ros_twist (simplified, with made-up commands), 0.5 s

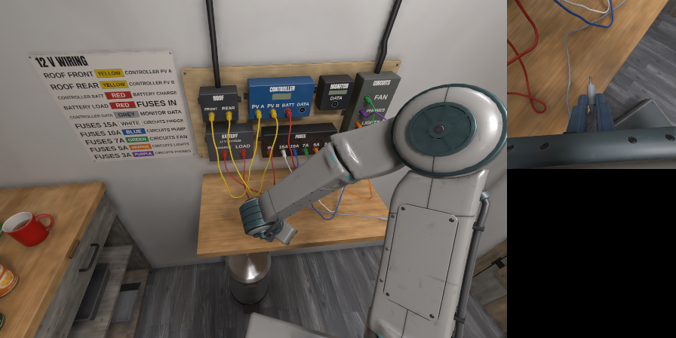R 401 178 969, 48 -26 -84, -49 -87 0, 11. Base. Head 15 43. Camera 4 171 1577, 71 18 -68, 25 -97 0

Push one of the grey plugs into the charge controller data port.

twist: {linear: {x: -0.036, y: 0.035, z: 0.142}, angular: {x: 0.01, y: 0.01, z: 0.81}}
gripper: {position: 0.000}
cmd_vel: {linear: {x: 0.000, y: 0.000}, angular: {z: 0.000}}
head: {pan: 0.00, tilt: 0.00}
